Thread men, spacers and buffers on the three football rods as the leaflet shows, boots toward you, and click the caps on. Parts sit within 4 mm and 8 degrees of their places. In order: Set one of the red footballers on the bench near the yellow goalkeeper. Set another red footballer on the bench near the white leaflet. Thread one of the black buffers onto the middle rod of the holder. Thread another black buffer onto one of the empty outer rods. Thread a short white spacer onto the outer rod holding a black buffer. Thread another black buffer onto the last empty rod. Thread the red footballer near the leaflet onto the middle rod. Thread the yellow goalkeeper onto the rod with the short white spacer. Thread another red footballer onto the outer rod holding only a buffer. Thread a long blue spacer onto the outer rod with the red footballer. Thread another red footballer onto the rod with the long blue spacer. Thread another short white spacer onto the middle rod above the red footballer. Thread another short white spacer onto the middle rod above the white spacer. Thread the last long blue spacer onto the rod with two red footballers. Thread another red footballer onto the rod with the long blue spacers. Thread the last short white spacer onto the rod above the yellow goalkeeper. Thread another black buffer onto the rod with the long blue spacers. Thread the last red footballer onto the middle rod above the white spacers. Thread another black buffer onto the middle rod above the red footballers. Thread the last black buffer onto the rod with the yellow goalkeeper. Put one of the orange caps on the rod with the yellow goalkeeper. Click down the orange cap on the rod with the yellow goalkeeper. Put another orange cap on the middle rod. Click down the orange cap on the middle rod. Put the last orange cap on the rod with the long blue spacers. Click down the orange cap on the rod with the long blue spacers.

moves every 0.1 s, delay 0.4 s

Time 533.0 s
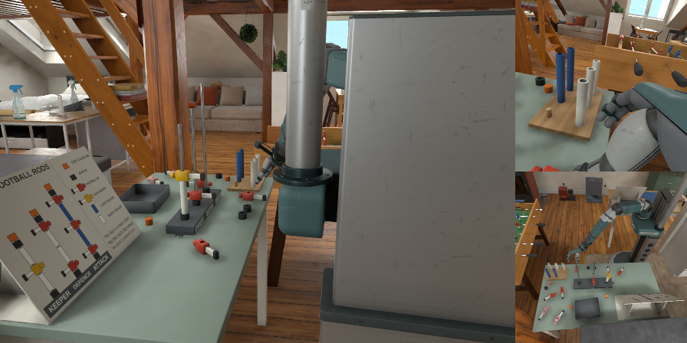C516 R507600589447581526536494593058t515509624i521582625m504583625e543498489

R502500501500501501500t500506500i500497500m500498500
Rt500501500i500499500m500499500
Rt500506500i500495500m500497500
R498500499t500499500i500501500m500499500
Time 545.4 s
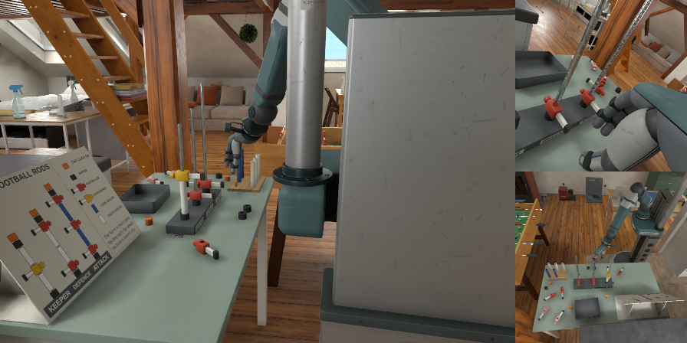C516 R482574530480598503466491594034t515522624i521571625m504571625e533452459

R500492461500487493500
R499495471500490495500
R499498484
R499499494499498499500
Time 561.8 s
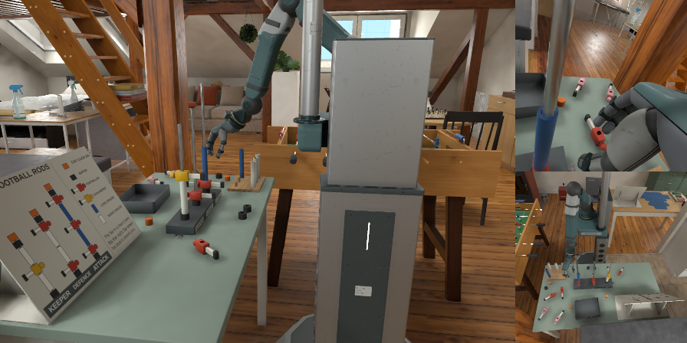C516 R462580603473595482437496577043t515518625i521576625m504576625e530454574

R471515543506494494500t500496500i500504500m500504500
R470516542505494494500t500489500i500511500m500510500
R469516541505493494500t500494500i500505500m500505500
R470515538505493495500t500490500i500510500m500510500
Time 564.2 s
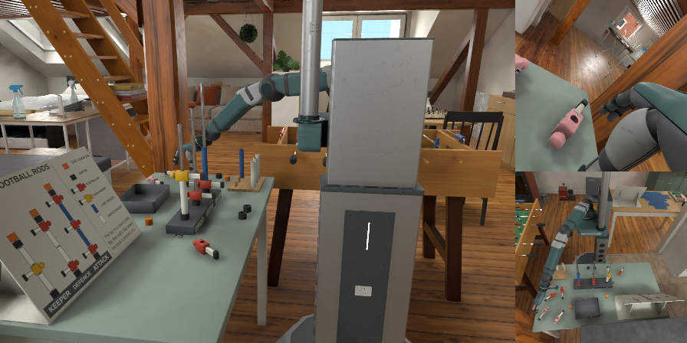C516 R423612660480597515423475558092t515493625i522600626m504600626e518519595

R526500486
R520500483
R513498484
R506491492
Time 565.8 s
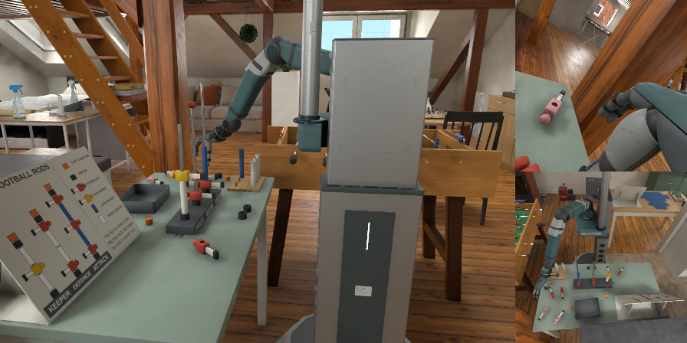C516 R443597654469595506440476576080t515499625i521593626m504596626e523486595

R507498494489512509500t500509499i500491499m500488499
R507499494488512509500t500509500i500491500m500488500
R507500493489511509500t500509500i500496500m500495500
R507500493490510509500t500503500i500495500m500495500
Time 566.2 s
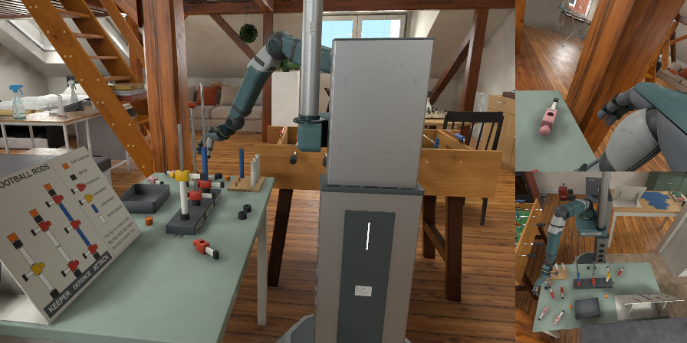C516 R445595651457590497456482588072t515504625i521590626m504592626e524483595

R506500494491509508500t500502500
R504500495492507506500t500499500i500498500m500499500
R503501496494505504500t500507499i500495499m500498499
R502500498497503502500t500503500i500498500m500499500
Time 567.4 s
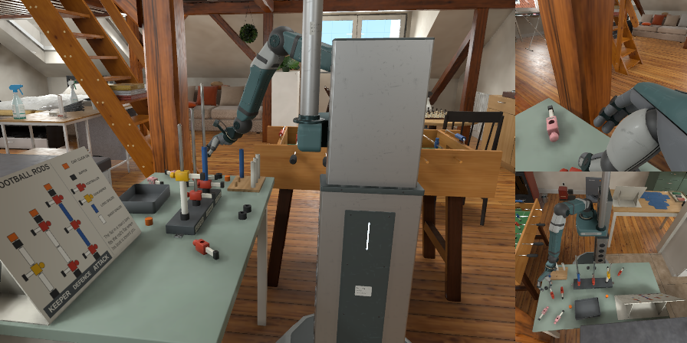C516 R449594646436576489484500599043t515518624i521576625m504576626e525481594

R495534492500498500500
R498532496t500505500i500496500m500494499
R500525499
R501518500i500496500
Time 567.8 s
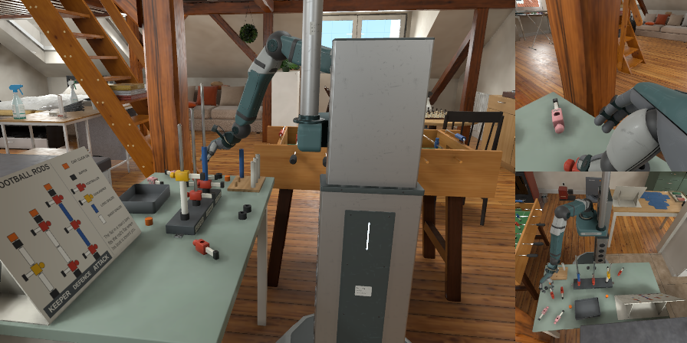C516 R446602643437577488481500598044t515517624i521577625m504577626e521489594

R501509501t500504500i500496500m500495500
Rt500504500i500496500
Ri500496500m500496500
R500500500t500504500i500496500m500496500
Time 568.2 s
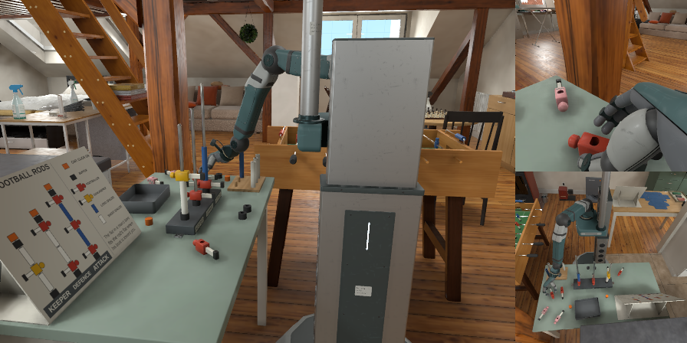C516 R445614641437577487480500598036t515521624i521573625m504572625e519498595

Rt500504500i500496500m500496500
Rt500504500i500496500m500496500
R500499500t500504500i500496500m500496500
Rt500504500i500496500m500496500
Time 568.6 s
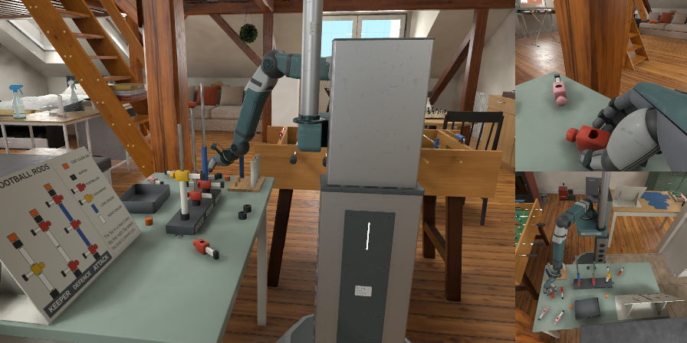C516 R445615641437577487480500598027t515525624i521568625m504567625e519499595

Rt500499500i500496500m500501500
Rt500501500i500501500m500499500
Rt500506498i500498499m500498499
Rt501513497i500496499m500496499
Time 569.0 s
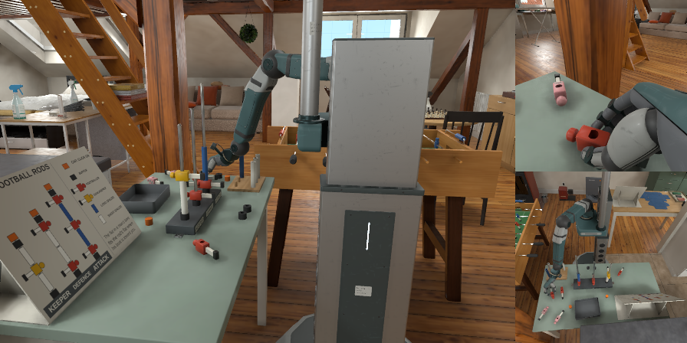C516 R445615641437577487480500598020t516528624i521564625m504563625e519499595

Rt501514496i500493498m500495498
Ri500492498
R500498500m500494498
R500489500
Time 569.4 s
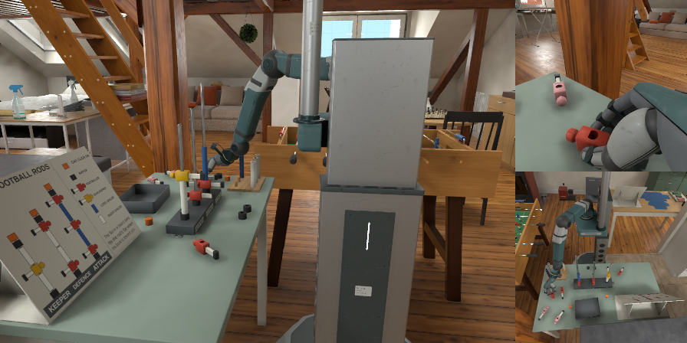C516 R445615641437577487480500598019t516529624i521563625m504563625e519499595

R501477501
R503464505500501500500
R505455509500502500500
R507451513500503500500
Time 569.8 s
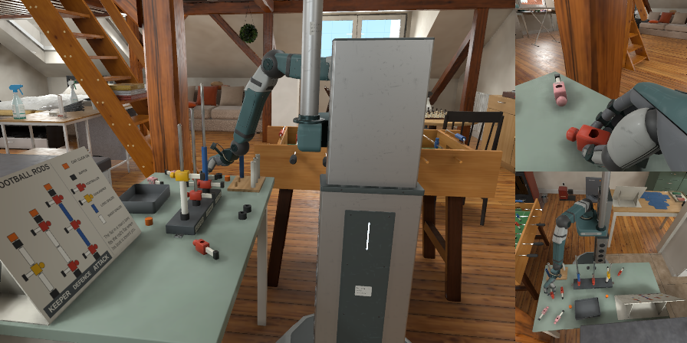C516 R445615641437577487480500598017t516531624i522563625m504563625e519498595

R509450517500503500500
R510450520500503500500
R510450521500504500500
R511450521500504500500
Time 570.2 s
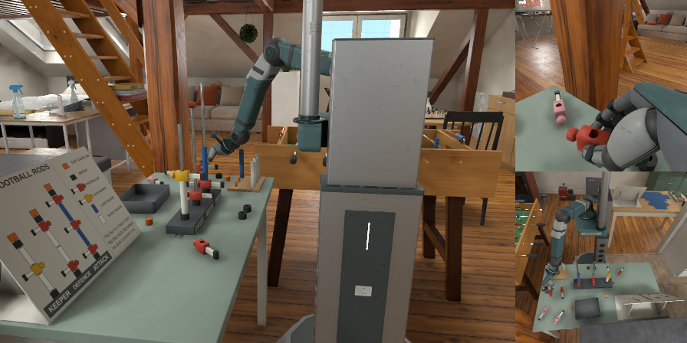C516 R446599644437577488481500598017t516530624i522563625m504562625e523483594

R511451521500504500500
R511451523500504500500
R512451524500504500500
R512451523500504500500
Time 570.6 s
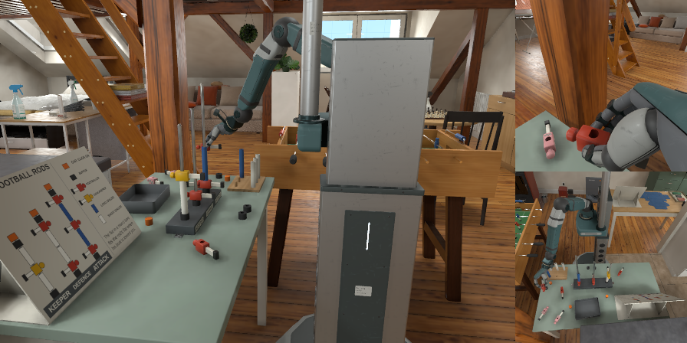C516 R451578652436576492487500599017t516530624i522563625m504562625e531468593

R512451523500504500500
R512452524500504500500
R512452524500504500500
R512452523500504499500
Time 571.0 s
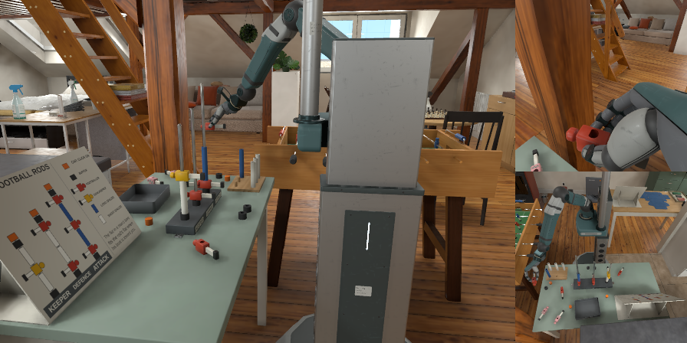C516 R456558662436576495493500600017t516530624i522563625m504562625e540457590

R512451524500504500500
R512451524500504500500
R512452524500504500500
R512451523501504500500
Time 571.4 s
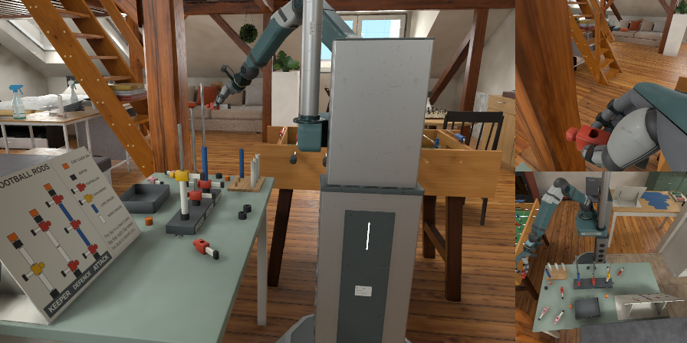C516 R461535673436577499499500600017t516530624i522563625m504562625e547450588

R512452523501504500500
R512454523500503500500
R511458521500503500500
R509466517500503500500
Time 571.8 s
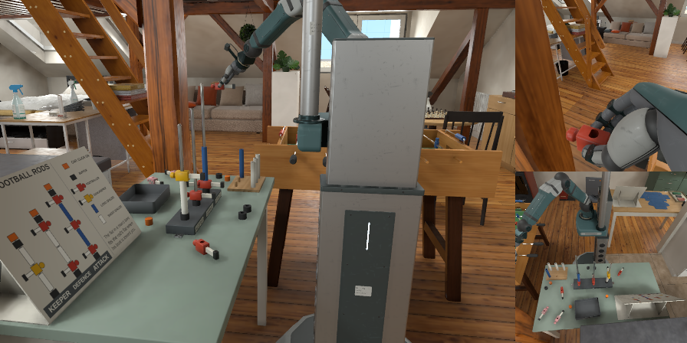C516 R465517681436576503504500600017t516530624i522563625m504562625e552446586

R506475512
R504487507
hold
hold
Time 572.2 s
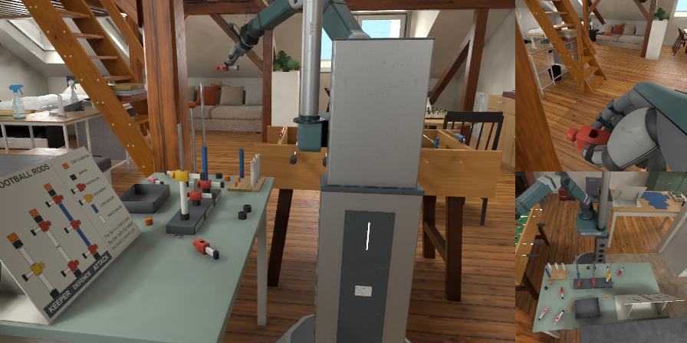C516 R470499690436577506509500600017t516530624i522563625m504562625e555445587

R500500500
hold
B495500500
B487500500
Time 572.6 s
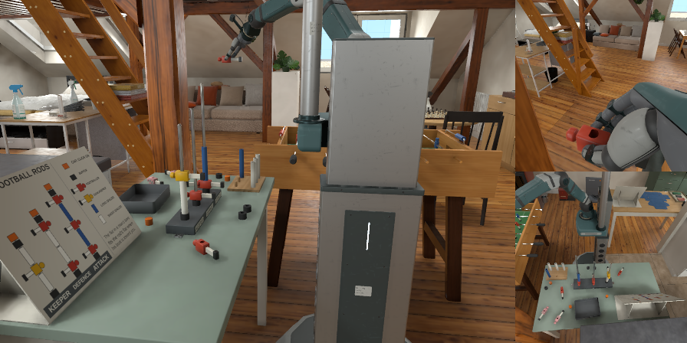C516 R472494693436577507510500599017t516530624i522563625m504562625e555445588

B478500499
R500498497 B469500499
B460500498
B452500498
B446500497
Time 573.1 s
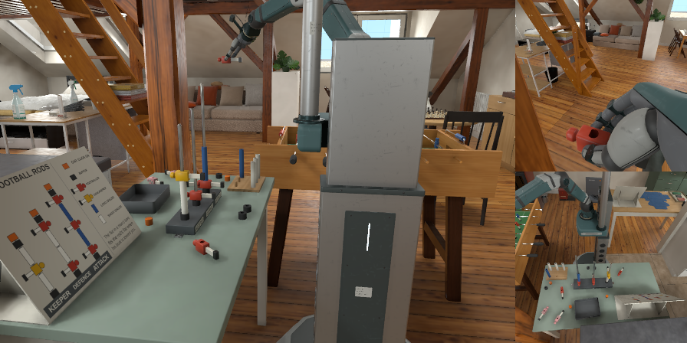C516 R471494690436577507510500599017t516530624i522563625m504562625e554445583

B440500497
B435500497
B432500497
B429500497
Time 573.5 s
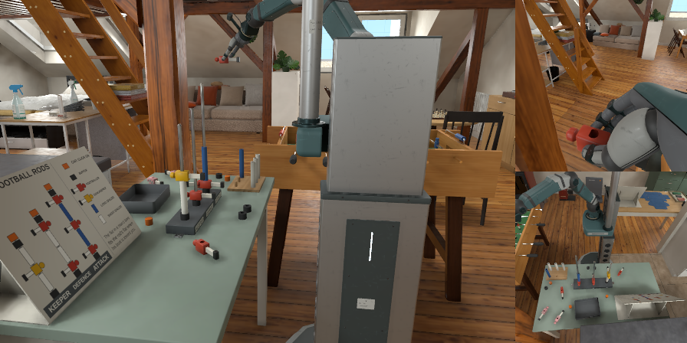C516 R469494673436577507511500599017t516530624i522563625m504562625e551445565

B428500497
B428500497
B429500497
B432500497
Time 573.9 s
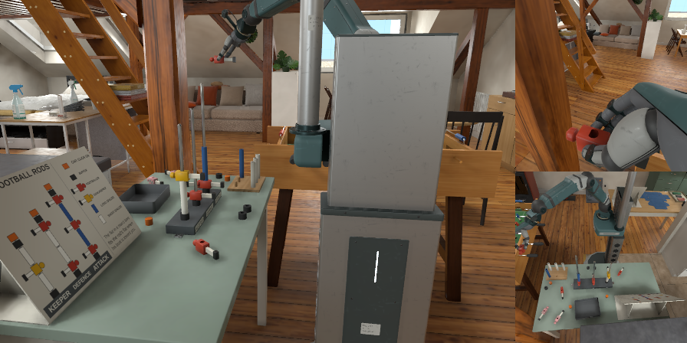C516 R466494646436577507511500599017t516530624i522563625m504562625e547445537

B436500497
B441500497
B446500497
B453500498
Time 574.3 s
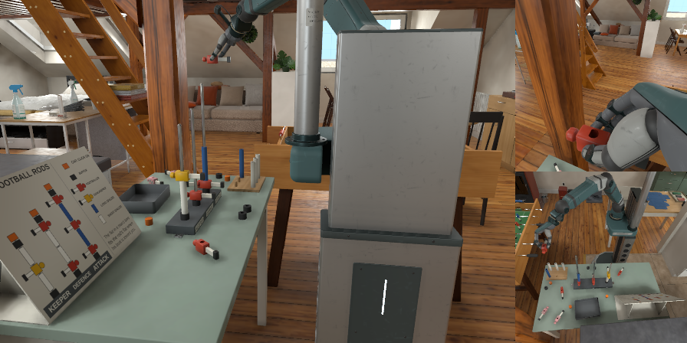C516 R462494618436577508512500599017t516530624i522563625m504562625e543445508

Rt500512497i499492497 B461500498
B470500499
B479500499
B488500500
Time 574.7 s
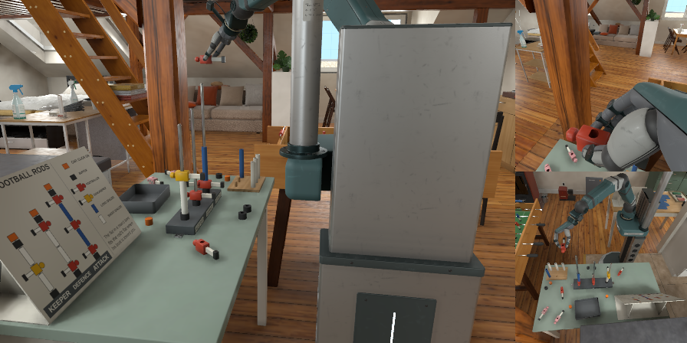C516 R459494592436577509513500599017t516530624i522563625m504562625e539445485

hold
hold
hold
hold
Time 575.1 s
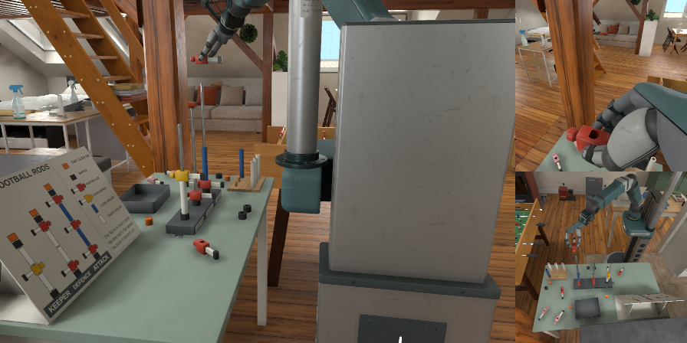C516 R458494583436577509513500599017t515530624i521562625m504562625e537445476

hold
hold
hold
R499508500
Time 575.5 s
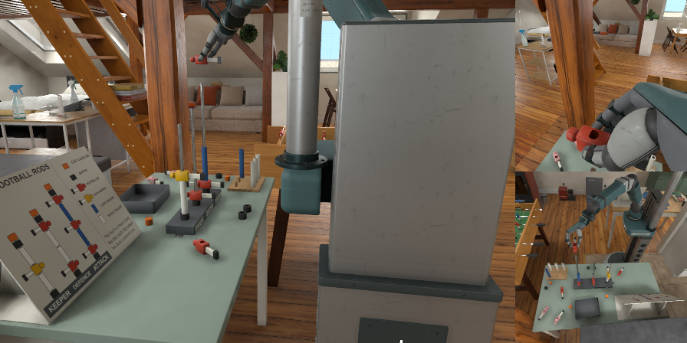C516 R457494583436577509513500599017t515530624i521562625m504562625e537445476

R499516501
R499523502
R499524502
R499520500
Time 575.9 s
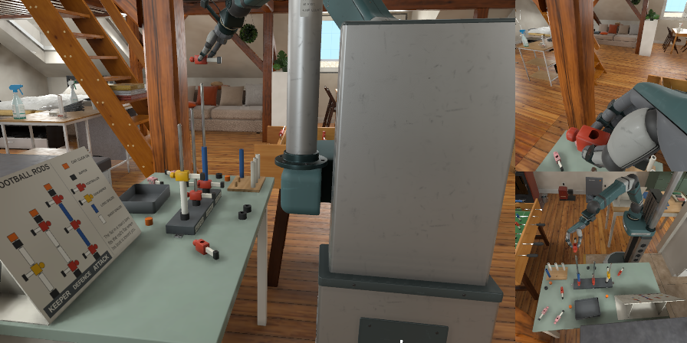C516 R457494583436577509513500599017t515530624i521562625m504562625e537445476

R500514499
R500507500
hold
hold
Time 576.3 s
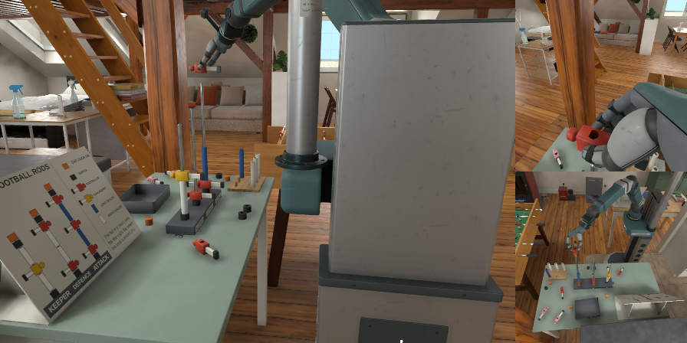C516 R457503584436577509513500599017t515530624i521562625m504562625e536447478

R501500500
hold
hold
hold
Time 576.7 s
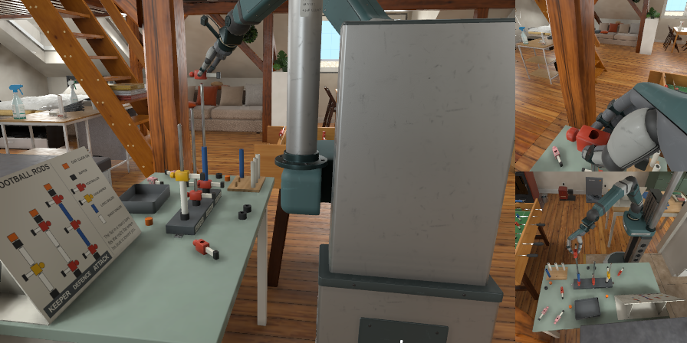C516 R457506584436577509513500599017t515530624i521562625m504562625e536448478

R501500500
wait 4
R501502500
R501505500
R500506500
R500505500
R500504500
R501504500
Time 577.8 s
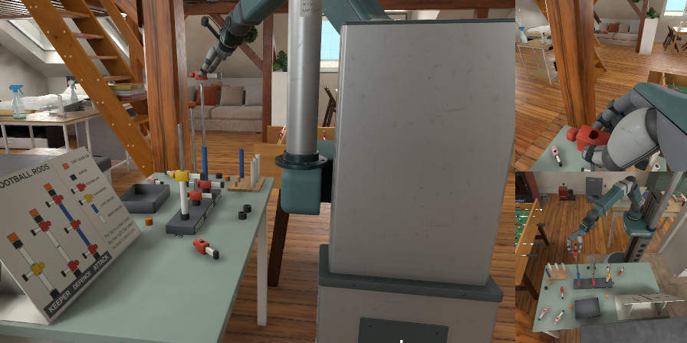C516 R457507584436577509513500599017t515530624i521562625m504562625e536448478

R501504500
R500505500
R500505500
R500505500
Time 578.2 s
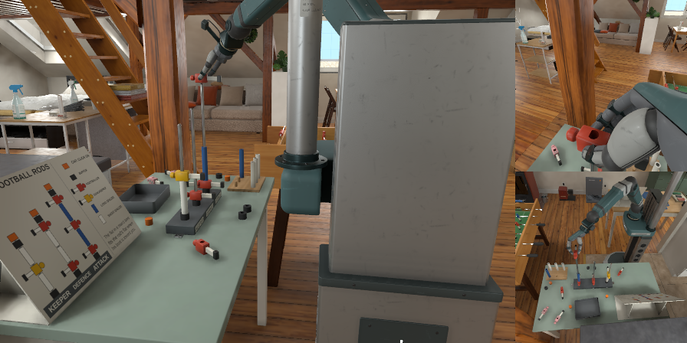C516 R457509584436577509513500599017t515530624i521562625m504562625e535448479

R501505500
R501504500
hold
R500500500
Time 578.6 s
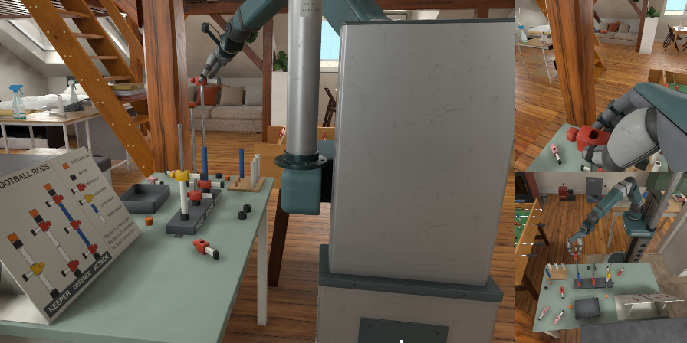C516 R457511584436577509513500599017t515530624i521562625m504562625e535449479

hold
hold
R500510500
R500522500
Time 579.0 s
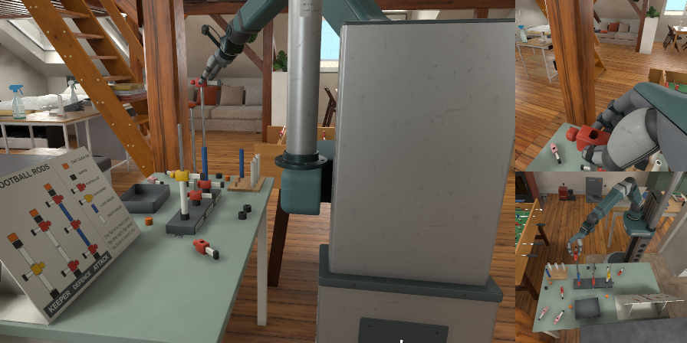C516 R457512584436577509513500599017t515530624i521562625m504562625e535449479

R500536500
R501545500i499494498m501494497
R501552500
R500554500
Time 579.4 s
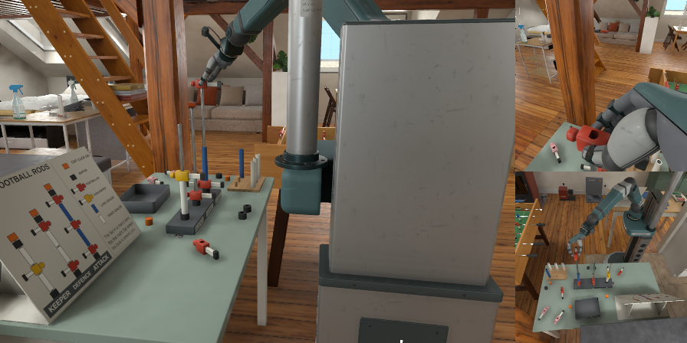C516 R457517584436577509513500599017t515530624i521562625m504562625e534450480

R500555500
R501555500
R501550500
R501543500
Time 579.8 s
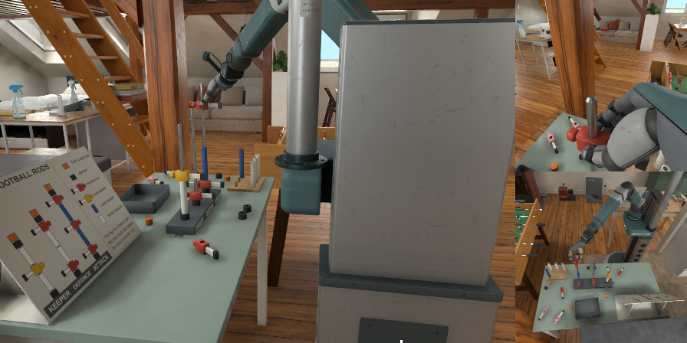C516 R457537584436577509513500599017t515530624i520562624m505561625e531457485

R501532500
R501521500
R501510500
Rt501510498i500495499m500496499
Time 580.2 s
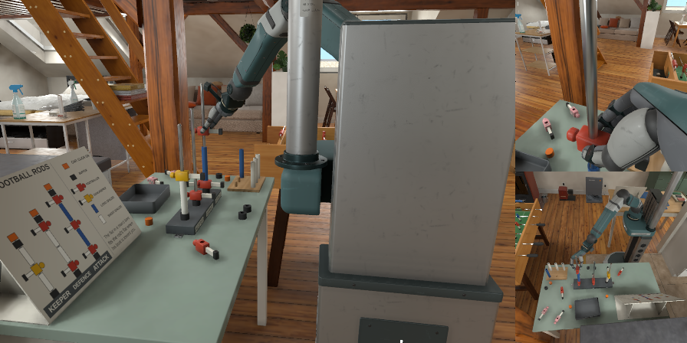C516 R457558584436577509513500599017t515530624i520562624m505561625e527467491

Rt500503500i500498500m500499500
R500500500t500499500i500501500m500501500
Rt500497500i500503500m500503500
Rt500495500i500505500m500505500
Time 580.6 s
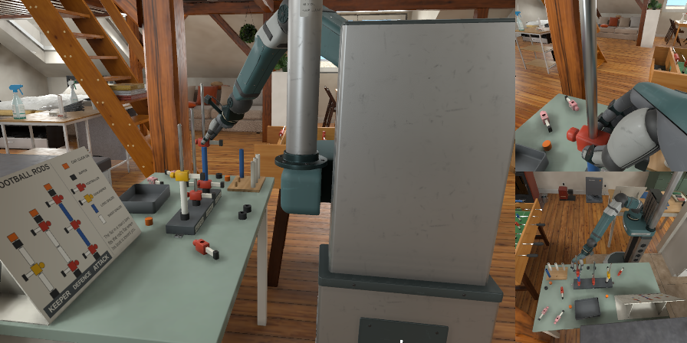C516 R457564584436577509513500599018t516529625i520562625m505562625e526470493

Rt500492499i500510500m500510500
Rt500494499i501507500m500508500
hold
Rt500499500
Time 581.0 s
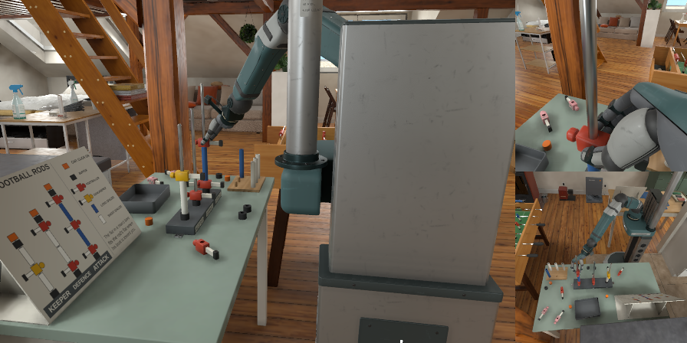C516 R457564584436577509513500599025t515525625i520566625m505566625e526470493

hold
hold
Rt500501500
hold
hold
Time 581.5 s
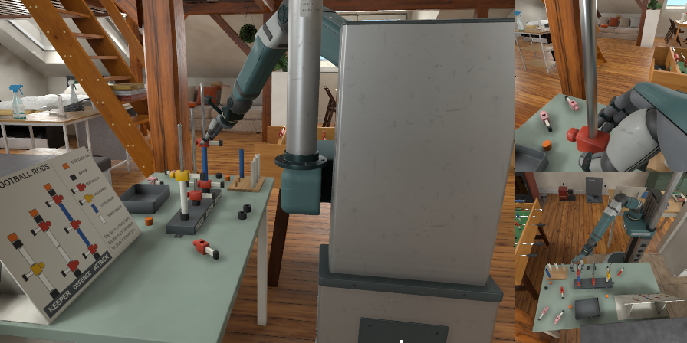C516 R457564584436577509513500599036t515521624i521572625m505572625e526470493

R511497499500501500500
R521494498500502499500
R526490497501500497500
R526487496503498494500i500501500
R526481495504495490500t500504500i500499500m500499500
R526476493504493488500t500500501i500501500m499500500
R522479489503493488500t500504500i500498500m500498500
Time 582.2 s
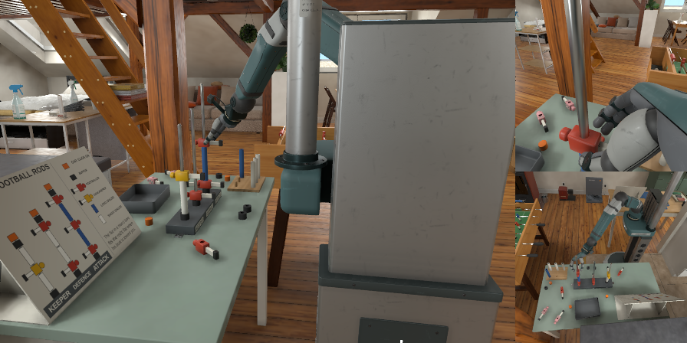C516 R462563583437577510515499599036t515521624i521572625m505572625e529466492

R519487485502493489500t500499500i500499500m500499500
R517497478502491488500
R517505471502489487500
R516511466501488486500
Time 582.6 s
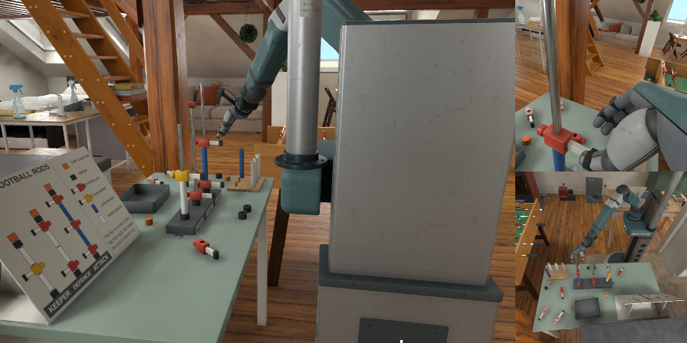C516 R473555580448585510507492599034t515523625i521572625m504572625e535456487

R516514464501487486500
R515516464501486486500
R515518463501486487500
R514521463500486487500
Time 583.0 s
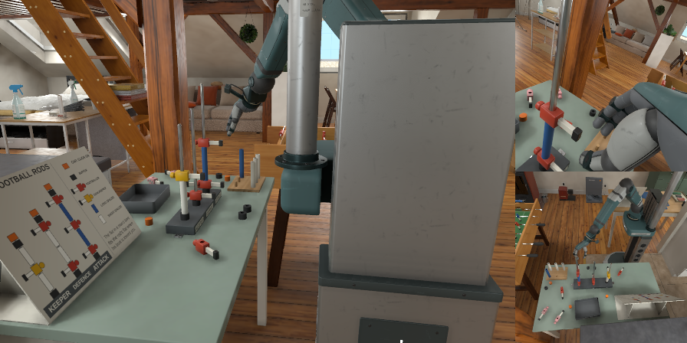C516 R481555570462592506491490599034t515522624i521571625m504571625e538449482

R514522464500486488500
R514522466501486489500
R513521468501487490500
R510518474500489492500
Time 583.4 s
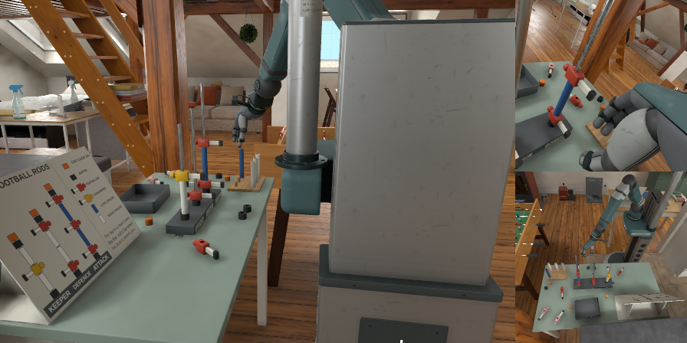C516 R488562554480598502470492595034t515522624i521571625m504571625e539446477

R507513481500492494500
R504507490
R501502496499499499500
hold
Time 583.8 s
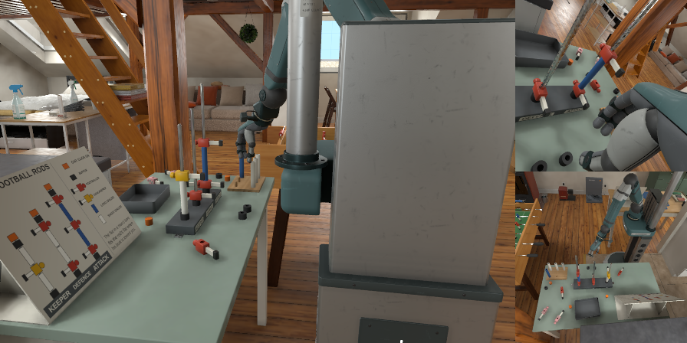C516 R494571540496600501451497587034t515522624i521571625m504571625e538445476

R500500500
hold
B505500500
B514500501
